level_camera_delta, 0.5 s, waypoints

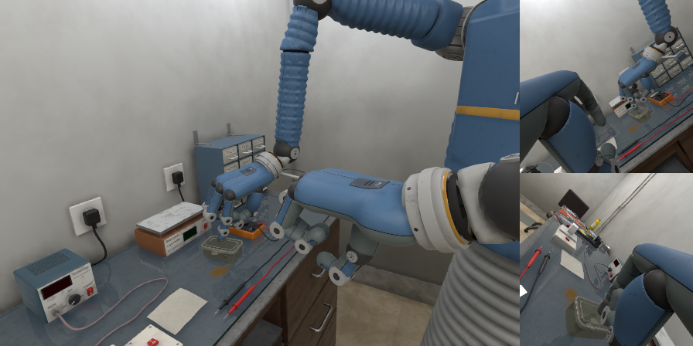R -124 393 721, -43 89 -13, -65 -41 -64, 0, tips 37 70 129, 32 77 199, 11 70 120, -18 65 107. L 65 275 433, -37 86 35, 63 50 -59, 22, tips 29 -42 177, 31 -109 179, 11 -70 119, -18 -65 106. Camera 458, -2 30 96, 100 5 0

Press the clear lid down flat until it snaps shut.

R502524500500500500500t501501500i500499500m500500500r500500500 L500500500500500500499t500500500i500500500m500500500r500500499
